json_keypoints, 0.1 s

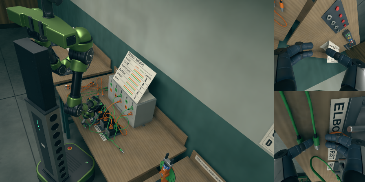R 178 -172 4, 0 -13 -99, 94 -33 4, 27, tips 0 -23 129, 12 21 129, -12 22 130. L 572 421 344, 33 41 -85, -37 88 29, 30, tips 0 24 129, 12 -23 131, -12 -23 131. Base. Camera -696 -1148 1359, 69 43 -59, 59 -80 11
{"right": {"points": [178.3, -156.6, 123.4, 155.6, -164.1, 3.5, 200.0, -179.5, 5.2], "thumb": [0.0, -22.7, 129.3], "index": [11.5, 21.2, 129.2], "middle": [-11.5, 21.7, 130.2]}, "left": {"points": [533.1, 371.5, 445.8, 563.3, 443.2, 351.0, 581.4, 399.3, 336.6], "thumb": [0.0, 23.9, 129.3], "index": [11.5, -22.6, 130.5], "middle": [-11.5, -23.2, 130.8]}, "base": [0.0, 0.0, 0.000]}

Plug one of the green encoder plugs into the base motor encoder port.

{"right": {"points": [184.1, -158.9, 118.6, 161.5, -165.4, -1.5, 206.5, -181.4, 0.4], "thumb": [0.0, -22.5, 129.2], "index": [11.5, 22.3, 130.4], "middle": [-11.5, 21.2, 129.9]}, "left": {"points": [532.6, 371.4, 446.0, 562.7, 443.2, 351.3, 581.0, 399.0, 336.8], "thumb": [0.0, 23.8, 129.3], "index": [11.5, -22.8, 130.6], "middle": [-11.5, -23.3, 130.9]}, "base": [0.1, -0.1, 0.000]}
